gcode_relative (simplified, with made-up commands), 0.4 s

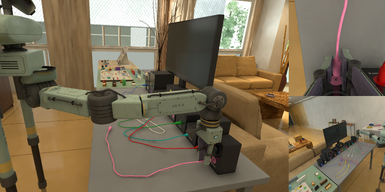R 850 -312 56, 5 0 -100, -1 100 0, 12. Base. Camera 479 -804 487, 23 92 -32, 97 -23 4

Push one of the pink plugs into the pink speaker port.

G91 G1 X17.3 Y-0.2 Z0.1 A-0.1 B-0.1 C0.0 S0.0
